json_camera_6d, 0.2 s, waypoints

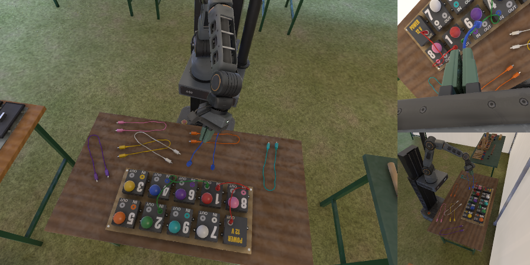R 24 14 777, -29 81 50, -80 -49 34, 3. Base. Camera 1058, 3 -53 -84
{"arm": {"position": [0.024, 0.014, 0.777], "rotation": [-0.525, 0.302, -0.795, -0.800, -0.495, 0.340], "gripper": 0.003}, "base": [0.000, 0.000, 0.000]}

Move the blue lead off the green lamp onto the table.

{"arm": {"position": [0.003, -0.022, 0.791], "rotation": [-0.530, 0.308, -0.790, -0.792, -0.512, 0.332], "gripper": 0.000}, "base": [0.000, 0.000, 0.000]}
